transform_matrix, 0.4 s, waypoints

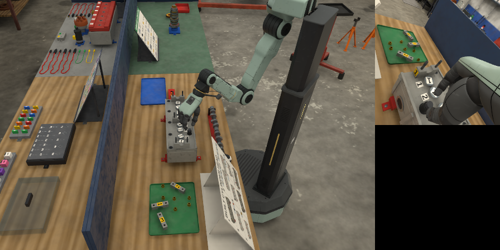R 227 543 184, 0 4 -100, 19 98 4, 16, tips 19 31 149, 21 81 150, 8 52 90, -13 48 79. Base. Camera -453 1496 1247, 44 -60 -67, -80 -60 2
matrix: -0.982 0.190 -0.001 0.227 0.190 0.981 0.038 0.543 0.008 0.038 -0.999 0.184; gripper: 0.016; thumb: 0.019 0.031 0.149; index: 0.021 0.081 0.150; middle: 0.008 0.052 0.090; ring: -0.013 0.048 0.079
base: 0.000 0.000 0.000

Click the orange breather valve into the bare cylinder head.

matrix: -0.973 0.231 -0.005 0.262 0.231 0.972 0.032 0.528 0.012 0.030 -0.999 0.271; index: 0.020 0.081 0.150
